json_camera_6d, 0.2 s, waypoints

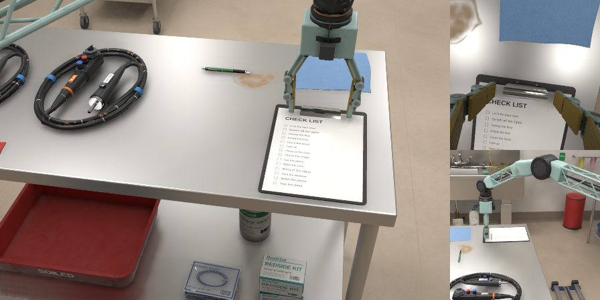R 236 -107 1320, 3 75 66, 98 11 -16, 128. Base. Camera 821, -3 -75 -66
{"arm": {"position": [0.236, -0.107, 1.320], "rotation": [0.194, -0.651, 0.734, 0.981, 0.107, -0.164], "gripper": 0.128}, "base": [0.000, 0.000, 0.000]}

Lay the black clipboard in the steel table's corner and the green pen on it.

{"arm": {"position": [0.236, -0.107, 1.320], "rotation": [0.194, -0.644, 0.740, 0.981, 0.111, -0.161], "gripper": 0.128}, "base": [0.000, 0.001, 0.000]}
